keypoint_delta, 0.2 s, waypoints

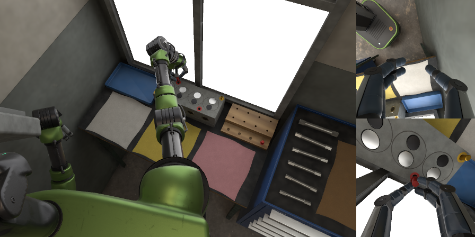R -83 1099 761, -2 100 0, -99 -2 -13, 3, tips 0 -12 145, 12 12 147, -12 4 145. L -561 1034 462, 0 100 0, -69 0 72, 40, tips 0 29 146, 12 -28 147, -12 -28 147. Base. Camera 1247, -6 90 44, 100 7 0

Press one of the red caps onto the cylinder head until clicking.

R500501500496499499505499500t500506498i500491496m500500500 L501500500503500496496501503t500500500i500500500m500500500 B500500500
